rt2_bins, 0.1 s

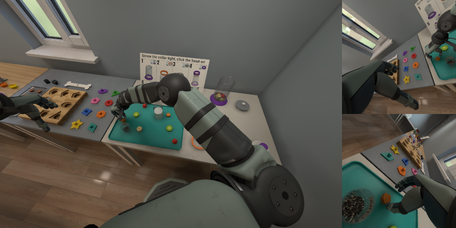R 587 123 55, -1 0 -100, 65 76 0, 40, tips 13 13 105, 20 66 105, 6 65 105, -8 34 55. L 462 280 299, 0 -1 -100, -100 0 0, 81, tips 13 10 103, 18 -89 104, 3 -89 105, -11 -90 102. Base. Head -20 54. Camera 122 -22 612, 55 -20 -81, -34 -94 0

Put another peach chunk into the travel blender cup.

0 128 128 120 129 128 128 131 128 128 128 128 128 128 128 128 128 128 128 128 128 128 128 128 128 128 0 128 128 128 128 128 128 128 128 128 128 128 128 128 128 128 128 128
